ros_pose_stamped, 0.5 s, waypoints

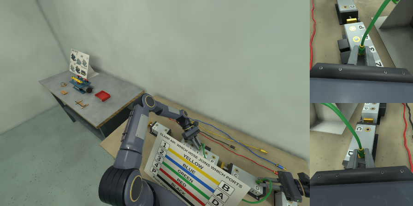R 506 -301 76, -23 82 -53, 96 26 -1, 16. L 505 34 76, -30 -79 -53, -94 34 1, 16. Base. Camera 43 47 794, 60 43 -68, 58 -81 0
right_pose: {position: {x: 0.5062, y: -0.3013, z: 0.0761}, orientation: {x: -0.533, y: -0.693, z: -0.289, w: 0.389}}
right_gripper: {position: 0.0156}
left_pose: {position: {x: 0.5052, y: 0.0342, z: 0.0759}, orientation: {x: 0.503, y: -0.715, z: 0.274, w: 0.400}}
left_gripper: {position: 0.0155}
base: {forward: 0.0000, left: 0.0000, turn_left: 0.000}

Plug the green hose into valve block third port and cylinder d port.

right_pose: {position: {x: 0.5062, y: -0.3018, z: 0.0780}, orientation: {x: -0.533, y: -0.693, z: -0.290, w: 0.390}}
right_gripper: {position: 0.0306}
left_pose: {position: {x: 0.5052, y: 0.0348, z: 0.0777}, orientation: {x: 0.502, y: -0.717, z: 0.278, w: 0.395}}
left_gripper: {position: 0.0256}
base: {forward: 0.0003, left: 0.0001, turn_left: 0.001}
